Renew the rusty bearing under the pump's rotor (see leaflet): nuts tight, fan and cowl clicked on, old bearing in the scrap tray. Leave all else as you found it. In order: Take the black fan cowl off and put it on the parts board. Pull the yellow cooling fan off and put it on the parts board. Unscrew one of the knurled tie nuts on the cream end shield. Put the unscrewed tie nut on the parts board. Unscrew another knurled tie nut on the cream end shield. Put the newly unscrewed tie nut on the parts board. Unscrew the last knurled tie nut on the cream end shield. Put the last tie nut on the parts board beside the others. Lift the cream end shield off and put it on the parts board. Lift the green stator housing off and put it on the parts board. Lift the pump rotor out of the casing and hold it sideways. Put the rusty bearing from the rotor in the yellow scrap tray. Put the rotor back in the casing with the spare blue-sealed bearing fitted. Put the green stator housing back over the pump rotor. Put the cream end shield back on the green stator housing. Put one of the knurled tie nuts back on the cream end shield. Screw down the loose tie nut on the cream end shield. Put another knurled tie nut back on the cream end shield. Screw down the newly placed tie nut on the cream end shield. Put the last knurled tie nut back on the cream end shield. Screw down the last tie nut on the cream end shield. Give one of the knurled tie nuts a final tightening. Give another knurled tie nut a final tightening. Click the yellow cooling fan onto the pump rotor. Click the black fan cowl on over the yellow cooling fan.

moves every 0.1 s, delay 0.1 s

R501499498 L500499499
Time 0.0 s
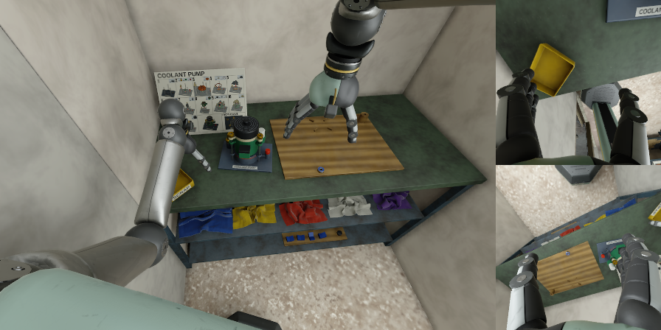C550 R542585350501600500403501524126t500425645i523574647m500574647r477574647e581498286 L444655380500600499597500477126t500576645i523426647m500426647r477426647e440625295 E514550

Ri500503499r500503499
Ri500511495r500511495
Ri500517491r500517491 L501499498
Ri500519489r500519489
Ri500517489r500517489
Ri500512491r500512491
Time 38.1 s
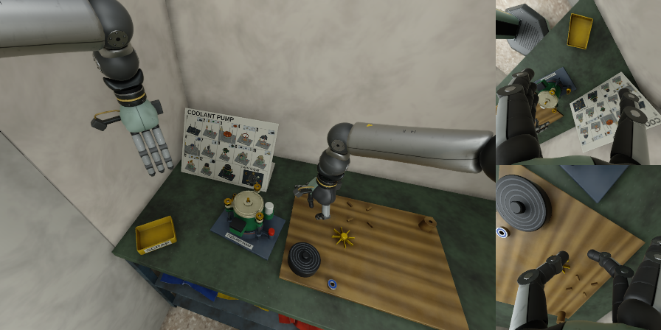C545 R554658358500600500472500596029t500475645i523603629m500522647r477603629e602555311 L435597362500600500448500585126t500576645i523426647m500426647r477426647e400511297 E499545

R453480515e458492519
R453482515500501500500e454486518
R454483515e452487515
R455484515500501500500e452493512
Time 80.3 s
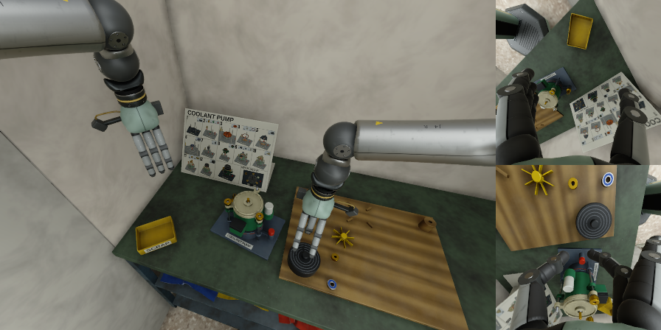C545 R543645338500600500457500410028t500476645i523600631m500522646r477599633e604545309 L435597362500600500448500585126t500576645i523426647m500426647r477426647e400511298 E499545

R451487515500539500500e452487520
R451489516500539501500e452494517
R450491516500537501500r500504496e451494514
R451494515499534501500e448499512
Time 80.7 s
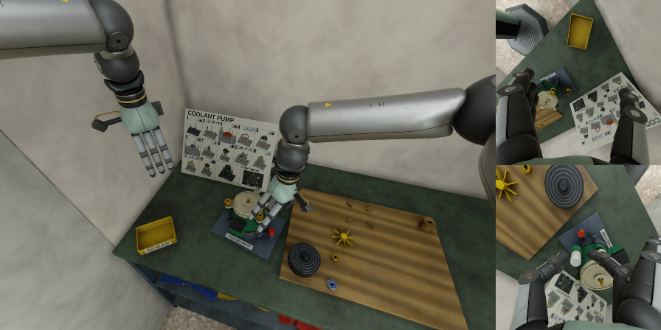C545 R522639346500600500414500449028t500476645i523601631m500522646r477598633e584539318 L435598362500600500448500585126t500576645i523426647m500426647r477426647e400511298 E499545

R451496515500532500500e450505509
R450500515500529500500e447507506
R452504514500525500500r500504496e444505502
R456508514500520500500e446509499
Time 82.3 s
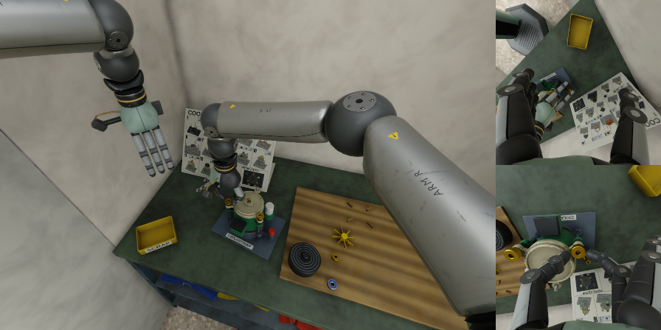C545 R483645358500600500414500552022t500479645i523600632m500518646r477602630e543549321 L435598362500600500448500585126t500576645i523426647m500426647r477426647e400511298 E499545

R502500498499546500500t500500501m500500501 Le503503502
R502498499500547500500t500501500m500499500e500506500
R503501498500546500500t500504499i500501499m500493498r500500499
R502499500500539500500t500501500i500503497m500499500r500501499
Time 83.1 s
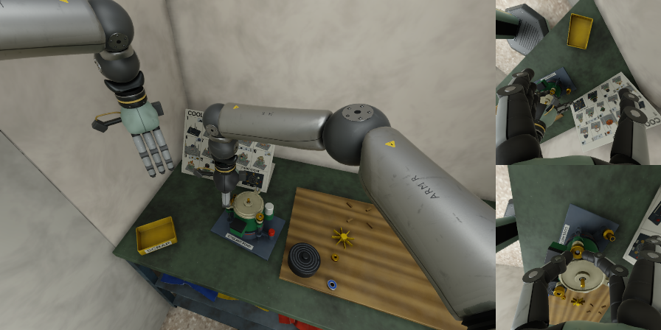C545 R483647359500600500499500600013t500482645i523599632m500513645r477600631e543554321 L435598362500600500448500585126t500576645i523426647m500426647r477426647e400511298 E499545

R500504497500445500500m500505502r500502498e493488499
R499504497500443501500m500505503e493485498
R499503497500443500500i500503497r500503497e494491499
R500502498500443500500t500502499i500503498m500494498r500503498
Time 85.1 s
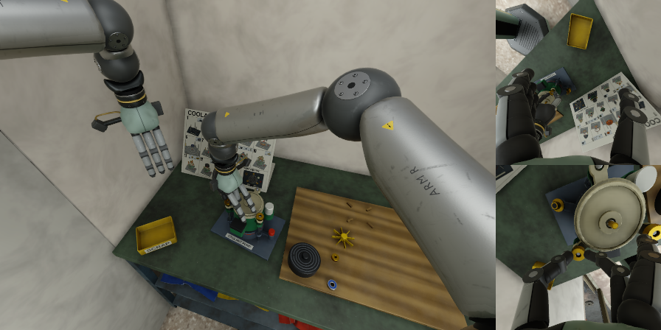C545 R483646359500600501582501442016t500483644i523590639m500516646r477590638e539539319 L435598362500600500448500585126t500576645i523426647m500426647r477426647e400511297 E499545

R500502496499443500500e495502499
R501502496500443500500e497504500
R501503496500443500500e497505500
R502502496500443500500e495501499
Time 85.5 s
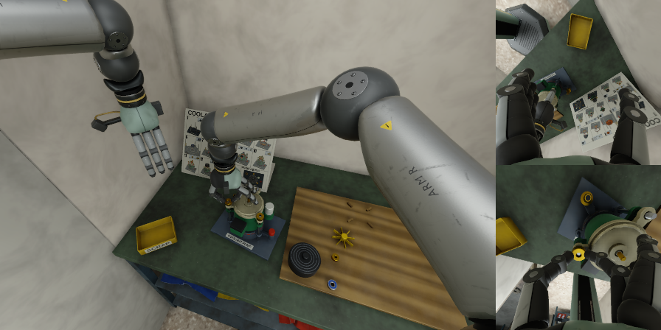C545 R483646359500600501598500522016t500484644i523590639m500517646r477590638e538539319 L435598362500600500448500585126t500576645i523426647m500426647r477426647e400511297 E499545

R502502496500443500500e492494497
R502501497500452500500e491491496
R502495497500473500500
R502492497
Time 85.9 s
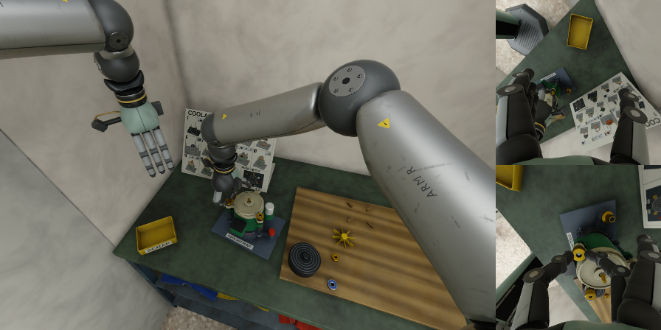C545 R483646359500600501554499584015t500484644i523590639m500517646r477590638e536536318 L435598362500600500448500585126t500576645i523426647m500426647r477426647e400511298 E499545

R502493498t500503499m500492498r500499501
Rt500496501i500513490m500503501r500510493
Rm500505502
Rr500511492
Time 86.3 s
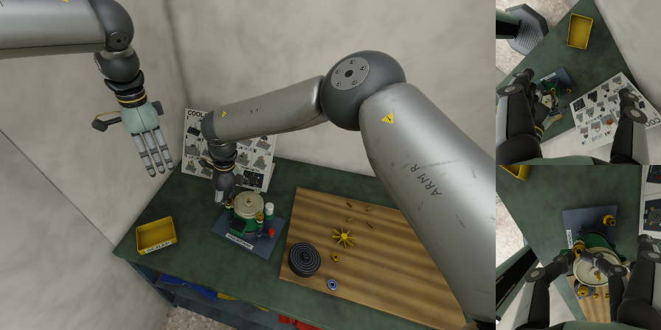C545 R483644359500600500547500588006t500487644i523592638m500510645r477591638e536533318 L435598362500600500448500585126t500576645i523426647m500426647r477426647e400511298 E499545

Rr500506495
hold
R502499499500512500500
R502500499500535500500
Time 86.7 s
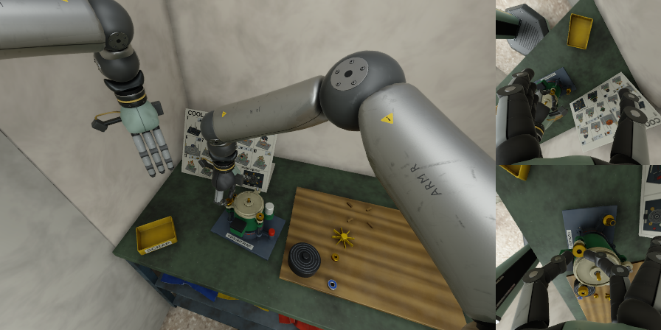C545 R483644359500600500547500588015t500483645i523602629m500516647r477602630e536533318 L435598362500600500448500585126t500576645i523426647m500426647r477426647e400511298 E499545

R502501499500550500500
R502501499499555500500
R502499499499555500500
R502499498499555500500
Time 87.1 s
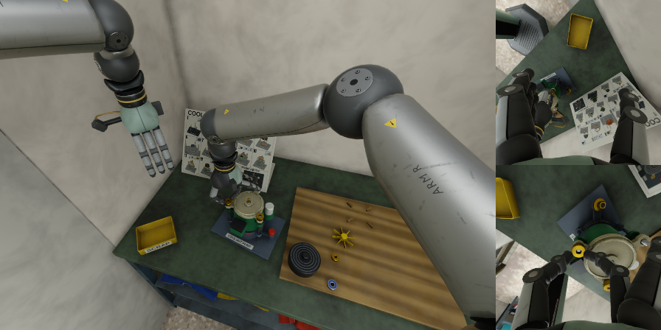C545 R483645359500600500591500542016t500483645i523603629m500516647r477602629e539539320 L435598362500600500448500585126t500576645i523426647m500426647r477426647e400511298 E499545

R502499498500555499500
R502499498500555499500
R501499498500555500500
R501500498499555500500e500509501
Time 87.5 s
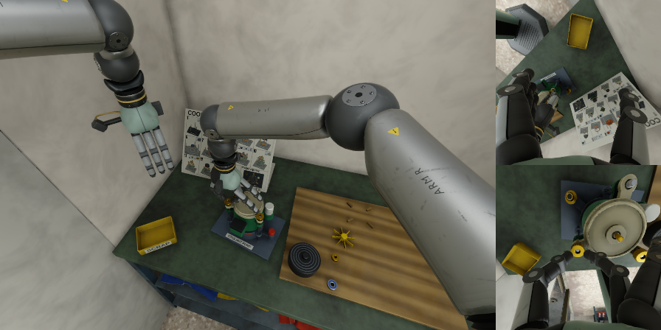C545 R483644358500600500592500461016t500482645i523603629m500516647r477602629e542546321 L435598362500600500448500585126t500576645i523426647m500426647r477426647e400511298 E499545

R501500498499556500500e498504500
R501498499500555499500e495502499
R501498498500554499500e495500499
R500499498500555500500e496500499
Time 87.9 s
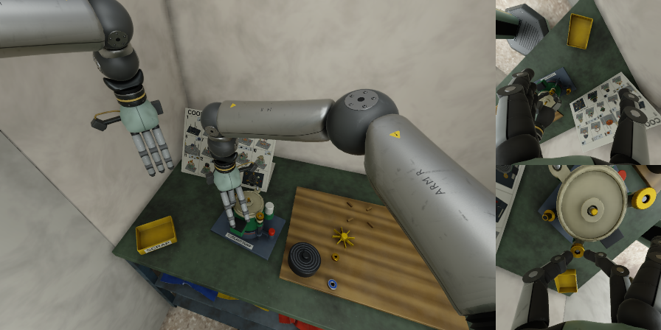C545 R483644358500600500533500406016t500482645i523603629m500516647r477602629e543548321 L435597362500600500448500585126t500576645i523426647m500426647r477426647e400511297 E499545

R501500499500555500500e499503501
R501499499499555500500e497501500
R501499499499556500500e497500500
R501499499500555500500e497501499
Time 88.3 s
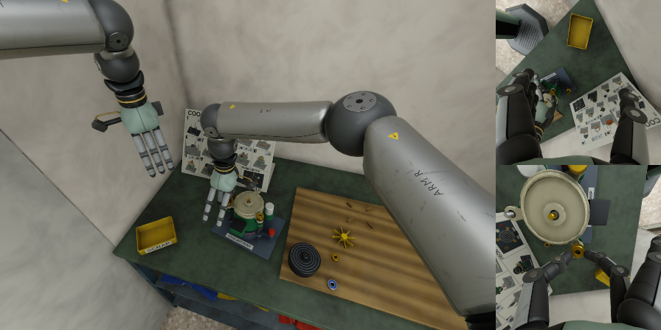C545 R483645358500600500453500412016t500482645i523603629m500516647r477602629e542548321 L435598362500600500448500585126t500576645i523426647m500426647r477426647e400511298 E499545

R501500499500555500500e497502499
R501499499500555500500e498501500
R502499499499555500500e498503500
R502499499499555500500e498503500
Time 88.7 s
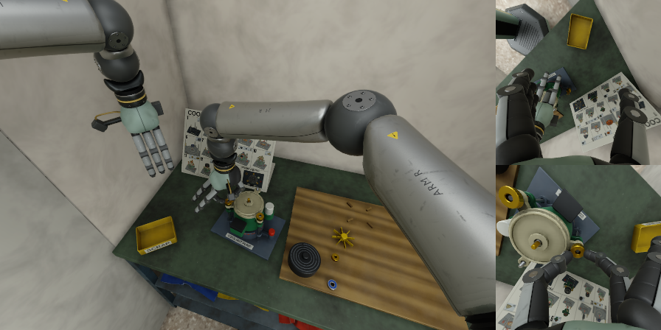C545 R483645358500600501403500476016t500482645i523603629m500516647r477602629e542548321 L435598362500600500448500585126t500576645i523426647m500426647r477426647e400511298 E499545

R501499499500555500500e497502499
R501499499500555500500e497499499
R501499499499555500500e496501499
R502499498499555500500e498502500
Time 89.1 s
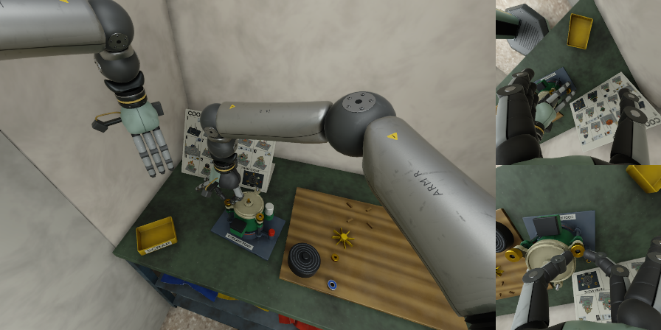C545 R483645359500600500417499556016t500482645i523603629m500516647r477602629e542548321 L435598362500600500448500585126t500576645i523426647m500426647r477426647e400511297 E499545

R502499499500556500500
R502500499500555499500
R503503498499543499500e497512501
R502506498500521500500
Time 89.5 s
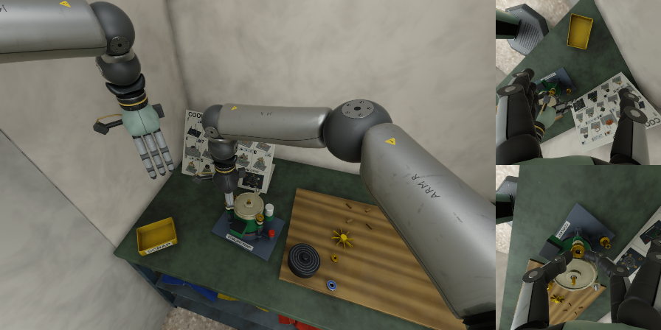C545 R483646359500600500485500599016t500482645i523603629m500516647r477602629e543553321 L435599362500600500448500585126t500576645i523426647m500426647r477426647e400512298 E499545

R501506498501492500500
R500503498501465501500
R500502498500449501500
R500502498500445500500e491486498
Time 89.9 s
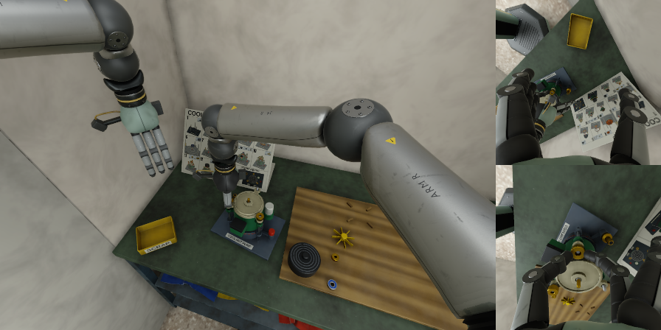C545 R483646359500600501480499598016t500482644i523603629m500516646r477602629e543551321 L435597362500600500448500585126t500576645i523426647m500426647r477426647e400511298 E499545

R500502498500443500500t500500501
R500502498500443500500
R500502497501444501500m500499500
R500502497501443501500
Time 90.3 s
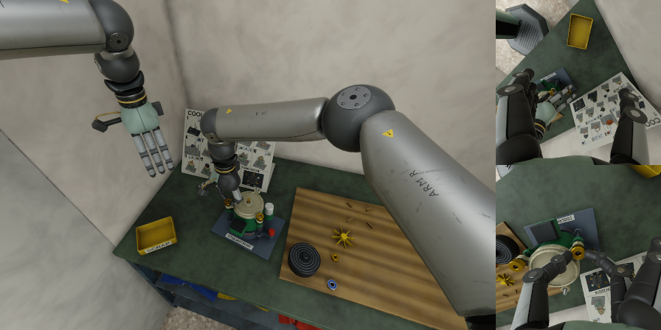C545 R483646359500600500415500552017t500482645i523603629m500517647r477602629e540545320 L435598362500600500448500585126t500576645i523426647m500426647r477426647e400511298 E499545

R500502497500443500500m500498500
R500502498500443500500e492493497
R500501499500444501500t500502500e497499499
R501500499500443501500e499502500
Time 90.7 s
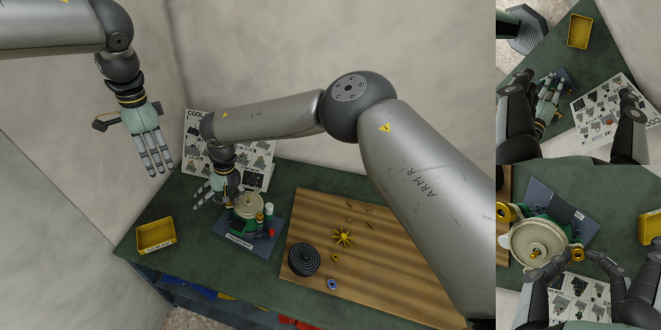C545 R483647359501600500404501472019t500481646i523603629m500517647r477602629e538540320 L435598362500600500448500585126t500576645i523426647m500426647r477426647e400511298 E499545

R500500498501443501500t500503499m500497499e498502500
R500501498501444501500e498502500
R500500498500443501500t500504499e498503500
R500500498500443501500e498504500
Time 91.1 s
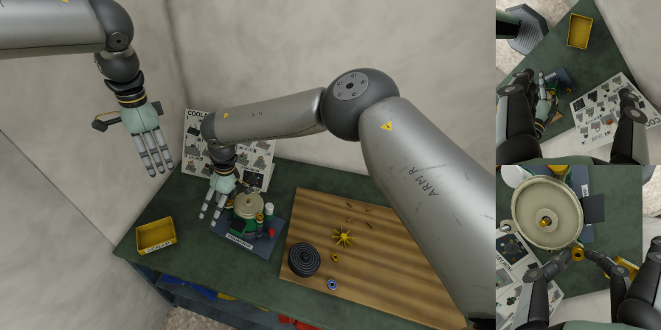C545 R483647358500600500455501411019t500480646i523603629m500517647r477602629e538539319 L435598362500600500448500585126t500576645i523426647m500426647r477426647e400511298 E499545

R500500498501443501500e499502500
R500500498501443500500t500505498m500497499e498503500
R500500497501443500500e497504500
R500500497500443500500t500505498m500496499e498504500
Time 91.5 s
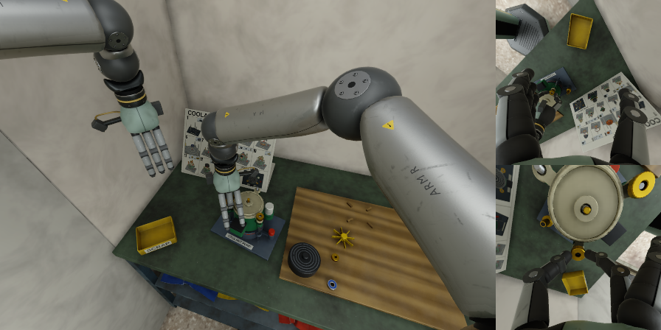C545 R483646359500600501537501407019t500481646i523603629m500517647r477602629e538539319 L435598362500600500448500585126t500576645i523426647m500426647r477426647e400511297 E499545

R501500497500443501500e498502500
R501500497500443501500t500505498e498502500
R501500497500444500500m500495499e495501499
R501500497500444500500t500506499e496502499
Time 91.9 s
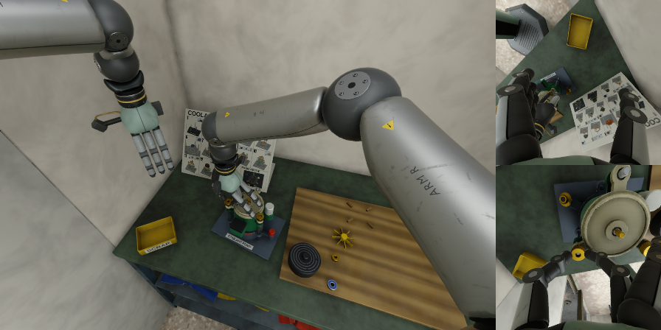C545 R483647359500600500594500465018t500481645i523603629m500517647r477602629e539539319 L435598362500600500448500585126t500576645i523426647m500426647r477426647e400511297 E499545

R501500498501444500500e498504500
R501500498501443501500t500505498e498502500
R501501498500443501500t500505498m500494498e496499499
R501501498500443500500m500493498
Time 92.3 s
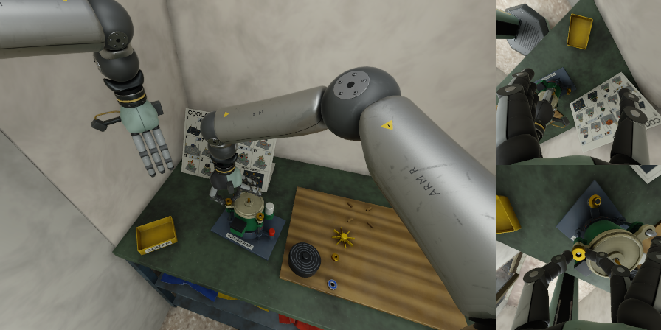C545 R483646359500600501589500545018t500482645i523603629m500518647r477602629e538539319 L435597362500600500448500585126t500576645i523426647m500426647r477426647e400511298 E499545

R501498498500457500500
R501493498500479500500m500492498
R501492498500494500500
Rt500501500m500493498
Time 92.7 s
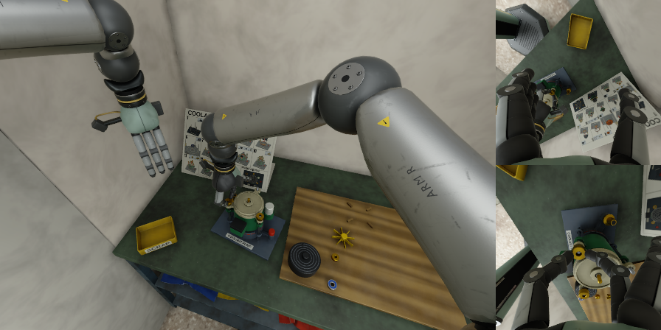C545 R483645359500600500548500588014t500484644i523603629m500517647r477602629e536535318 L435598362500600500448500585126t500576645i523426647m500426647r477426647e400511298 E499545

Rt500497501m500496498
Rm500503500
Rm500505501
R502499499500512500500t500498501
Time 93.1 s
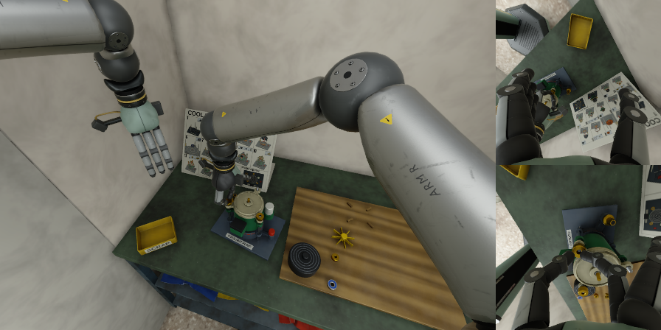C545 R483644359500600500547500588008t500485644i523603629m500511645r477602629e536534318 L435598362500600500448500585126t500576645i523426647m500426647r477426647e400511298 E499545

R502499499500534500500m500503501
R502499500500550500500
R502499499500555500500
R503499498500555500500
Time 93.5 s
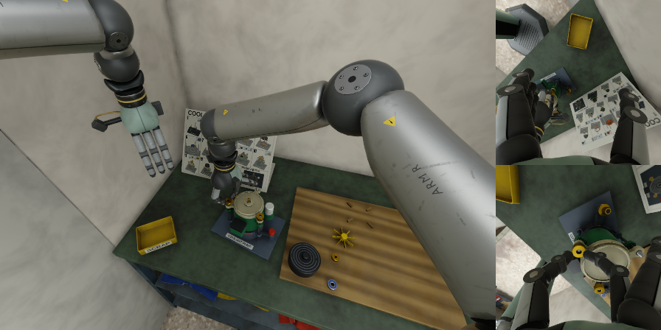C545 R483644359500600500580500560015t500483645i523603629m500515646r477602629e539537319 L435598362500600500448500585126t500576645i523426647m500426647r477426647e400511298 E499545

R502499498499555500500
R502499499499555500500
R501499498500554499500
R501499498500555499500
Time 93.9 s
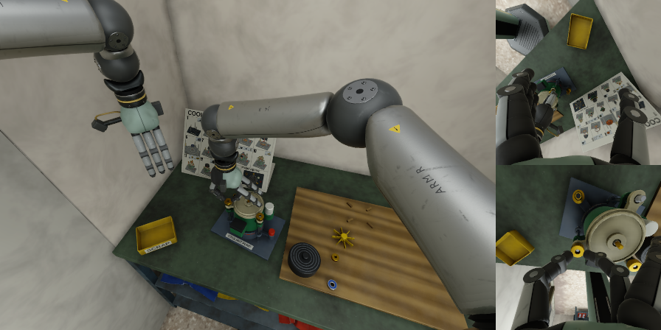C545 R483644359500600500598500481015t500483645i523603629m500515646r477602629e542544321 L435598362500600500448500585126t500576645i523426647m500426647r477426647e400511298 E499545

R501500498499556500500e500509501
R501500498499555500500e499502501
R501498499500555500500e497500499
R501499498500555500500e497502499
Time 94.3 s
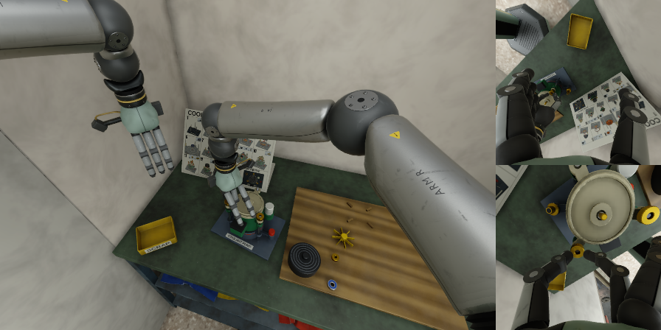C545 R483644358500600500552500415015t500483645i523603629m500515646r477602629e543548321 L435598362500600500448500585126t500576645i523426647m500426647r477426647e400511297 E499545

R501499498499555500500e496502499 Le503501503
R500499499499555500500e495501499
R501500498499555499500e495504499
R501498500500556500500e498501500
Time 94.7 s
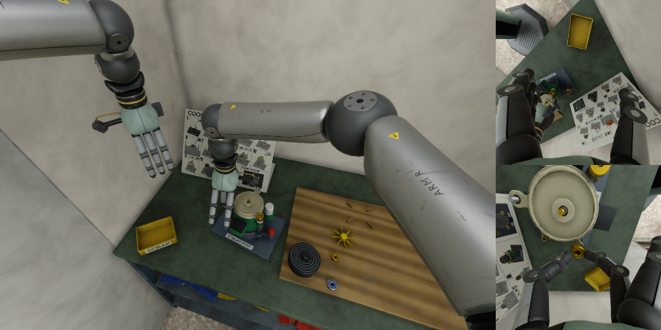C545 R483645358500600500472500404015t500483645i523603629m500515646r477602629e543548321 L435598362500600499448500585126t500576645i523426647m500426647r477426647e400511298 E499545

R501500499500555500500e497501499
R501499499500554500500e497503499
R501499498499555500500e498503500
R501498499499556500500e496500499
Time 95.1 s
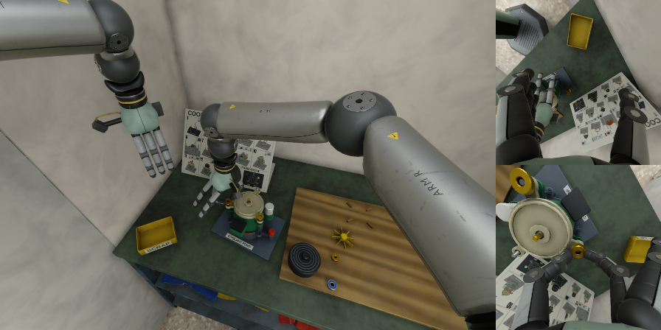C545 R483645358500600501410500456015t500483645i523603629m500515646r477602629e542548321 L435598362500600500448500585126t500576645i523426647m500426647r477426647e400511298 E499545

R502500499499556500500e497502499
R501499499500556500500e497501499
R502498499500556500500e498500499
R502499499499555500500e497501499
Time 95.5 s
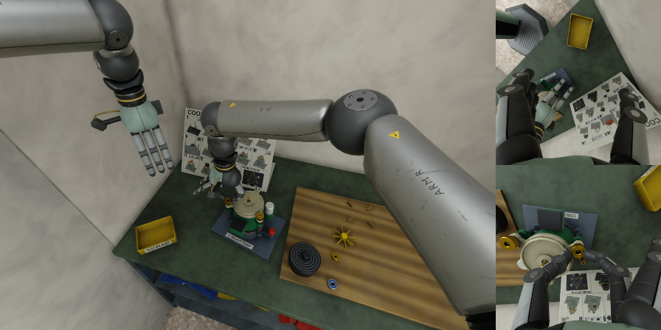C545 R483644359500600500407500537015t500483645i523603629m500515646r477602629e543548321 L435597362500600500448500585126t500576645i523426647m500426647r477426647e400511297 E499545

R502500499499555500500e498504500
R501499499500555500500
R502499498500555500500e501511501
R503503497499543500500
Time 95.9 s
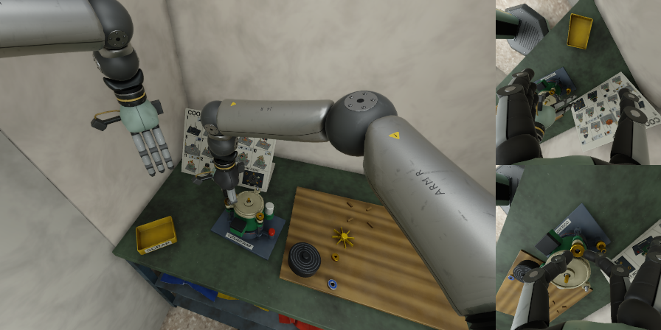C545 R483644359499600501465499594015t500483645i523603629m500515646r477602629e543549321 L435597362500600500448500585126t500576645i523426647m500426647r477426647e400511297 E499545

R502506499500520500500
R501508498500492500500
R500503498500465500500
R500502498501449500500
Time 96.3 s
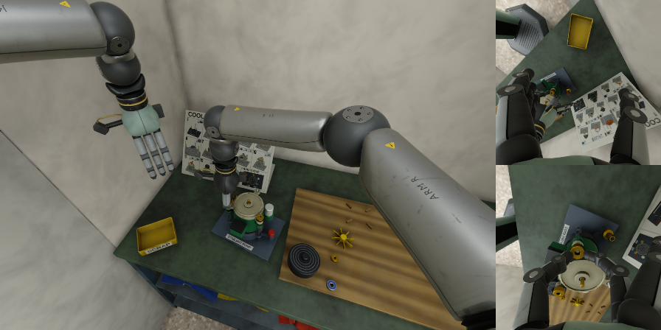C545 R483648359499600500497500600015t500483645i523603629m500516646r477602629e543554321 L435599362500600500448500585126t500576645i523426647m500426647r477426647e400512298 E499545

R500502498501445500500e492486498
R500501498501444500500m500499500
R501501499500443501500
R501501498500443501500m500498500
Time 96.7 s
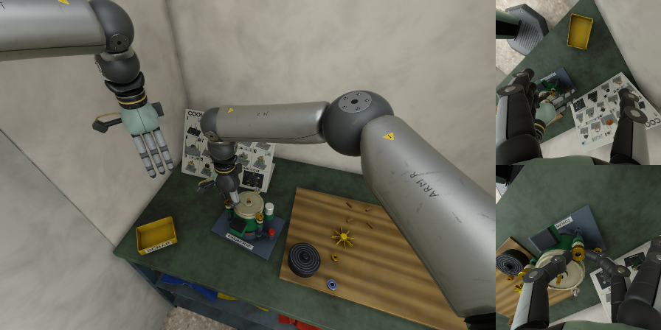C545 R483646359500600501428500569018t500482645i523603629m500517647r477602629e541547321 L435598362500600500448500585126t500576645i523426647m500426647r477426647e400511298 E499545

R501501498501443501500
R500501498501443500500m500497500
R500501498501443500500
R500501498500444501500e495495498
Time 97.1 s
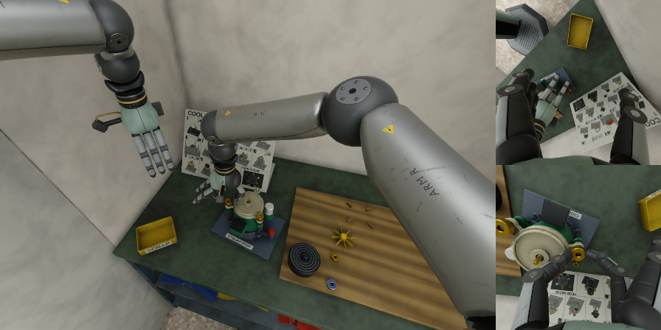C545 R483647359500600500400500492018t500482645i523603629m500518647r477602629e539542320 L435598362500600500448500585126t500576645i523426647m500426647r477426647e400511298 E499545

R501501498500444501500m500497499e499502500
R501501498501444501500t500502499e498503500
R501501498501443501500m500497499e498503500
R501501498500443500500t500503499e498504500
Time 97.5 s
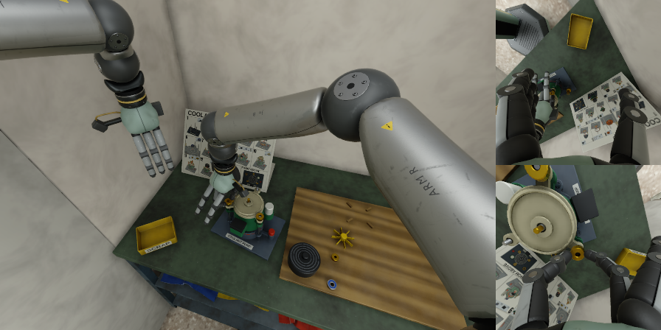C545 R483646359500600501438500422018t500481645i523603629m500517647r477602629e538539320 L435598362500600500448500585126t500576645i523426647m500426647r477426647e400511298 E499545

R501501498500443500500
R500501498501443501500e496500499
R501501498501443501500m500496499e500505501
R501501498500443500500t500503500e499507501
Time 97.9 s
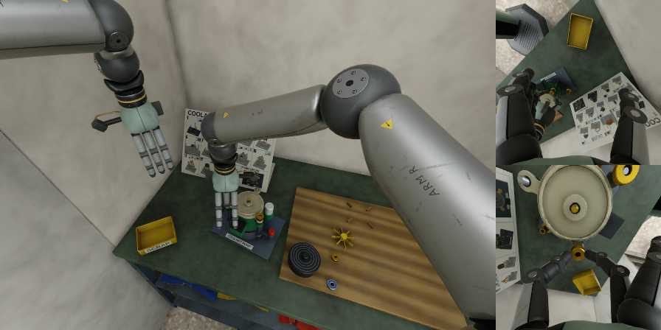C545 R483646359500600501517501401018t500481645i523603629m500517647r477602629e538538319 L435598362500600500448500585126t500576645i523426647m500426647r477426647e400511298 E499545

R501501498500443500500e497504500
R501501498500444500500e499503500
R501501498501443501500e499502500
R501501498501443501500t500503499m500495498e498502500
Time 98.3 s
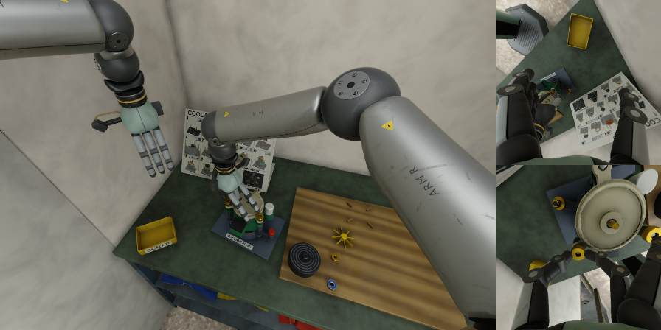C545 R483646359500600500584500446018t500482645i523603629m500517647r477602629e538539319 L435598362500600500448500585126t500576645i523426647m500426647r477426647e400511298 E499545

R501501498500443500500e498504500
R501501498500443500500m500494498e495502499
R501501498501444500500e496501499
R501501498501443500500
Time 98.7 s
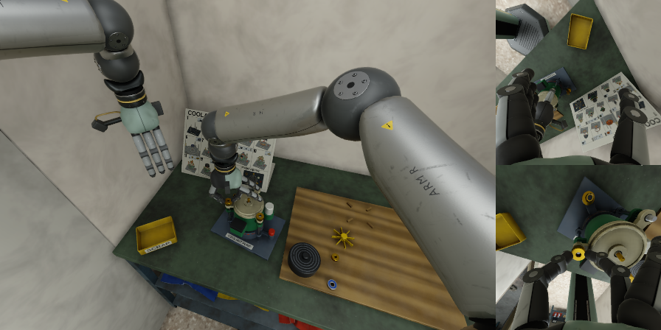C545 R483646359500600500597500526018t500482645i523603629m500517647r477602629e538539319 L435598362500600500448500585126t500576645i523426647m500426647r477426647e400511298 E499545

R501501498501443500500
R501498498500456500500t500503500m500493499
R501494498500478500500
R501493498m500492498
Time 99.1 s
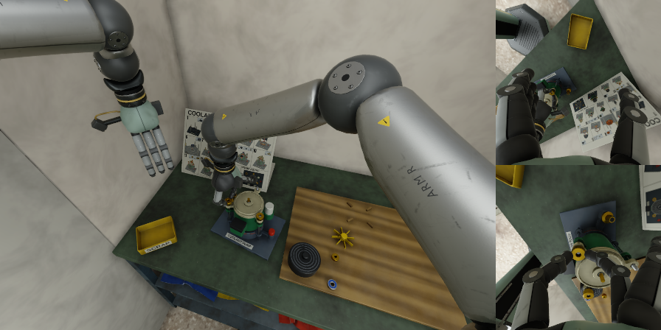C545 R483645359500600500552500585018t500482645i523603629m500518647r477602629e536534318 L435597362500600500448500585126t500576645i523426647m500426647r477426647e400511298 E499545

R501495498
Rt500499500m500496498
Rt500498500m500497499
Rm500503501
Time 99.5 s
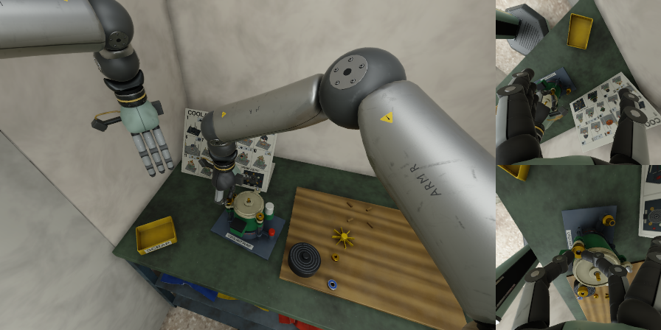C545 R483644359500600500547500588009t500485645i523603629m500511645r477602629e536532317 L435597362500600500448500585126t500576645i523426647m500426647r477426647e400511297 E499545

R502499499500512500500m500505501
R503499499499534500500t500499500m500505501
R503499499499549500500
R503499499500553500500
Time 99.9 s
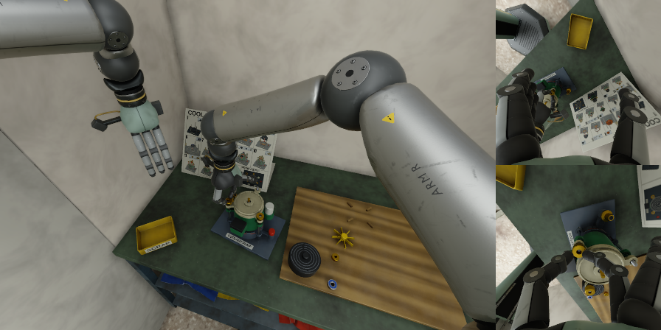C545 R483644359500600500566500575014t500483645i523603629m500514646r477602629e537534318 L435597362500600500448500585126t500576645i523426647m500426647r477426647e400511298 E499545

R502499498500554500500
R501499498499554500500
R501499498499554499500
R502499498499554499500
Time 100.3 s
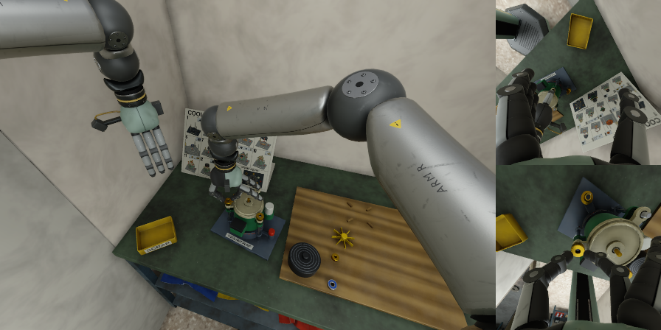C545 R483644358499600500600501504015t500483645i523603629m500516646r477602629e541541320 L435597362500600500448500585126t500576645i523426647m500426647r477426647e400511297 E499545

R501500498500554500500
R502500499500554500500
R502499499499554499500e498507501
R501499498499554499500e495500500
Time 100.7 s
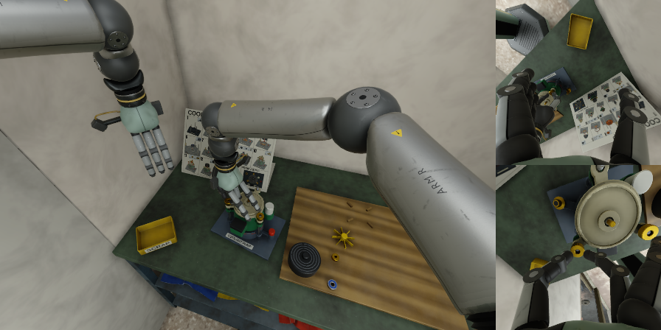C545 R483644358499600500571501430015t500483645i523603629m500516646r477602629e544547321 L435597362500600500448500585126t500576645i523426647m500426647r477426647e400511297 E499545

R500499498500554500500e497501499
R500499498500554500500e497501499
R501499499499554500500e496500499
R501499499499554500500e496502499
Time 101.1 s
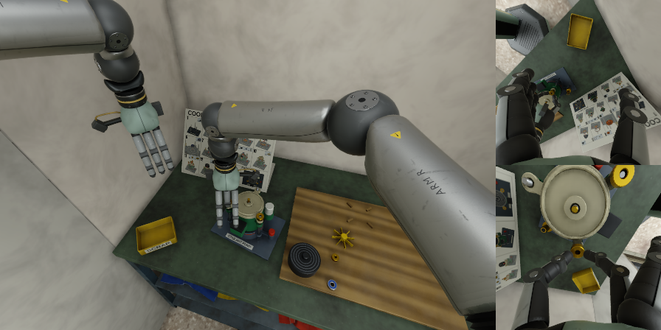C545 R483644358500600500497500400015t500483645i523603629m500516646r477602629e543548321 L435598362500600500448500585126t500576645i523426647m500426647r477426647e400511298 E499545

R501499499499554500500e498503500
R501499498499554500500e497502499
R501499499500555499500e496501500
R501499498500554499500e496501500
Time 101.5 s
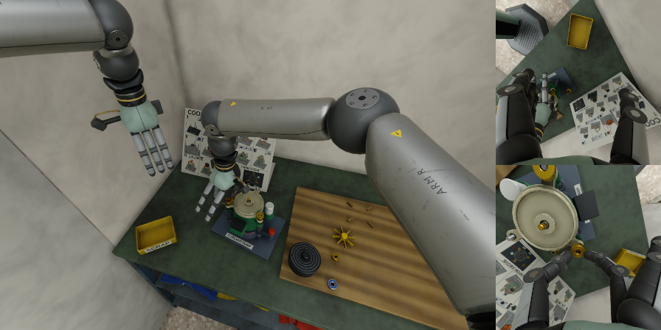C545 R483643358499600500426499433015t500483645i523603629m500516646r477602629e543546321 L435596362500600500448500585126t500576645i523426647m500426647r477426647e400511297 E499545

R501499499499554500500e497500500
R502501499499554500500e498504500
R502499500500554500500e499502500
R501499499500554500500e497500499
